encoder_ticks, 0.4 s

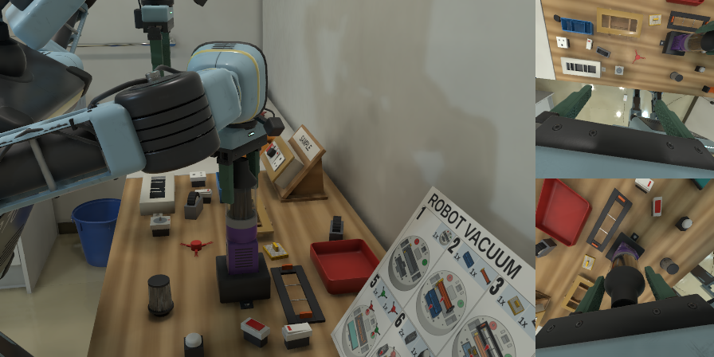R joints 134 0 -94 81 -74 89 -65, 471 74 989, 0 0 -100, -57 -82 0, 68. L joints 26 127 41 121 -40 96 -131, 318 292 1170, 0 0 -100, 0 -100 0, 110. Torso joints 380. Base. Camera 464 -790 1351, 6 93 -37, 100 -6 0
3577,2052,978,2975,1201,3055,1313,68,2340,3488,2514,3425,1589,3142,556,110,380,0,0,2048

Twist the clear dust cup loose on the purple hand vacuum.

3572,2053,976,2979,1197,3049,1315,47,2340,3488,2514,3424,1589,3142,555,110,380,0,0,2048
